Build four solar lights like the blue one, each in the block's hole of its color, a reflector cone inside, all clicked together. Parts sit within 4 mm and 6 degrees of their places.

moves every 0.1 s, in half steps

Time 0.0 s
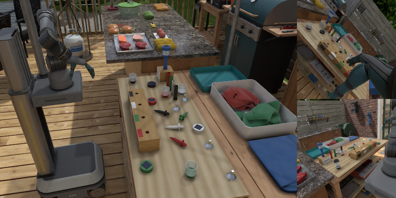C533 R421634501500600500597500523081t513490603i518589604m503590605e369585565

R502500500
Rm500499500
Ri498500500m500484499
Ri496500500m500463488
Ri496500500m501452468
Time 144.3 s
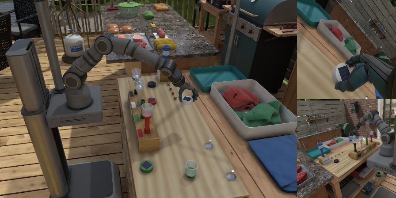C533 R545668508500600499599500513051t512509605i520572606m505572605e447600522

R396422542500484502500
R392430544500484502500
R390434545502482502500
R388440545502482502500
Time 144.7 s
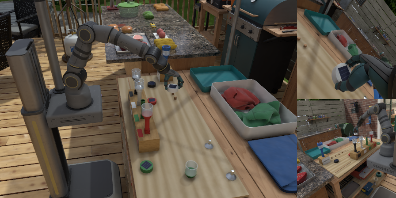C533 R529656515501600499598500521051t512509605i520572606m505572605e428588525

R386446545500482502500
R382452546500484502500
R381456549500484502500
R381462549500484502500
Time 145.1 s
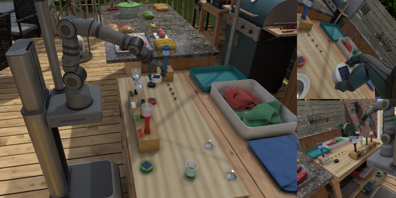C533 R506646524501600500595499533051t512509605i520572606m505572605e406584527

R384472546500484502500t504538489e384508497
R407492538501484504500e407512495
R434510527501488504500
R466516514500492502500
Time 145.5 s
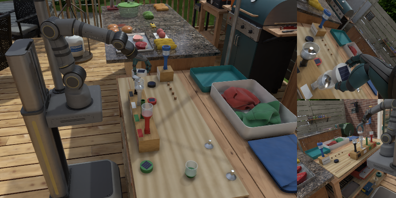C533 R488643531500600499591500541051t513509605i520572606m505572605e389586526

R487510506
hold
R502500500500500502500
hold
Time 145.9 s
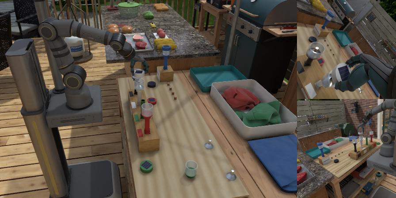C533 R486645532500600500590500543051t513509605i520572606m505572605e387586526

hold
hold
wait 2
R504500499
hold
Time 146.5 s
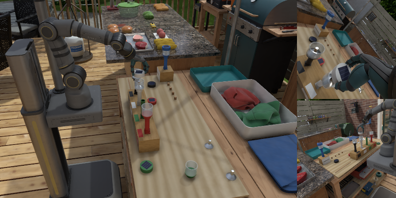C533 R486645532500600500590500543051t513509605i520572606m505572605e387586526

hold
hold
R509520502494500513500
R513538504489500527500
R515544505487500529500
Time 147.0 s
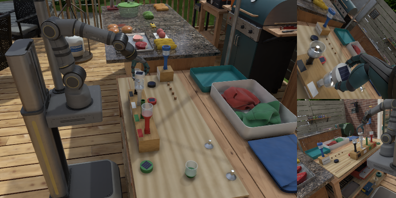C533 R487647533496600498590505543051t513509605i520572606m505572605e392585527

R511532502490500522500
R500516498494500513500
R493508495
R489502494
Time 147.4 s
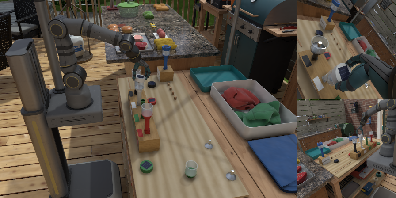C533 R487652533482598492589519542051t513509605i520572606m505572605e397584527

R489502494502500498500
R491502494504500489500
R493504495510500478500
R498504498513502473500
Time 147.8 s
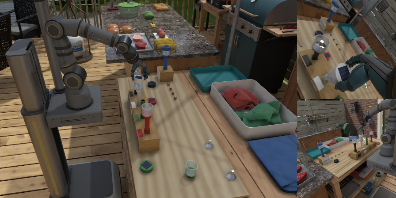C533 R486652532486599493589515542051t513509605i520572606m505572605e393585527

R502506500513502473500
hold
hold
hold
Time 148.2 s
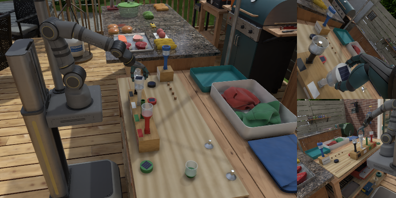C533 R486653532500600500591500542051t513509605i520572606m505572605e389586526

hold
R502508500
R502516500
R502524500500498500500
R502528500
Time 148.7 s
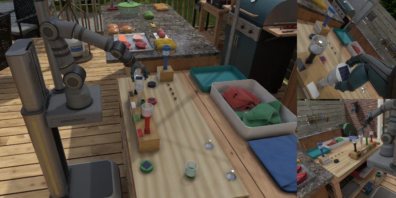C533 R486654532500600500591499542051t513508605i520572605m505572605e389585526

hold
R500526500500500502500
hold
hold
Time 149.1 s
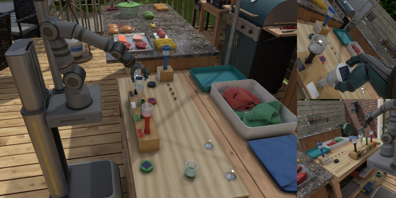C533 R486655532501600501591498542051t513508605i520571605m505571604e389585525

hold
R500508500
R500492500
R500486500
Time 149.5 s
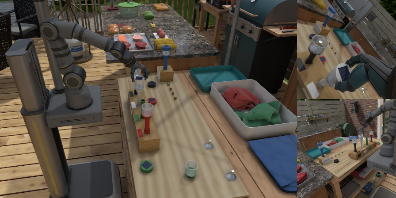C533 R486654532500600501591499542051t513508605i520571605m505571605e389586526

R500484500
R500486500
hold
hold
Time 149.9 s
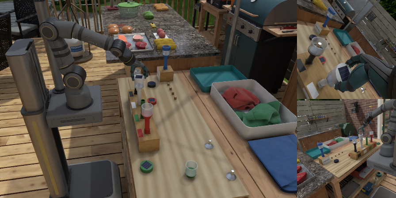C533 R486652532500600501591499542051t513508605i520571605m505571605e388586526

hold
R502506500
R502512500
R502512500
hold
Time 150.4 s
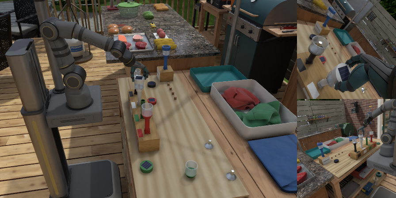C533 R486654532500600501591499542051t513508605i520571605m505571605e389586526

R502502498
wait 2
R500498500t502530493i499485498m500486497
R500496500t500511500i500495500m500495500
R502492500t500499500i500501500m500501500
